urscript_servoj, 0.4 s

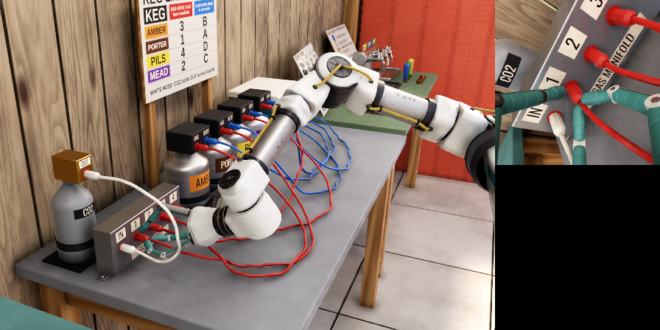R joints 129 -2 -124 82 -130 71 113, 831 48 63, 89 -20 -42, -40 9 -91, 15, tips 0 -22 199, 9 6 192, -6 6 194. Torso joints 157. Base. Camera 403 973 643, 20 -91 -37, -98 -21 0
servoj([2.2428, -0.0300, -2.1727, 1.4335, -2.2738, 1.2460, 1.9795])
rq_move(233)
set_thumb([0.000, -0.022, 0.199])
set_index([0.009, 0.006, 0.192])
set_middle([-0.006, 0.006, 0.194])
set_torso([0.157])
set_base([0.000, 0.000, 0.0000])

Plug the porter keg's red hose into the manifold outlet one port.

servoj([2.2399, -0.0340, -2.1772, 1.4520, -2.3019, 1.2705, 2.0117])
rq_move(228)
set_index([-0.010, -0.005, 0.187])
set_middle([0.013, -0.005, 0.186])
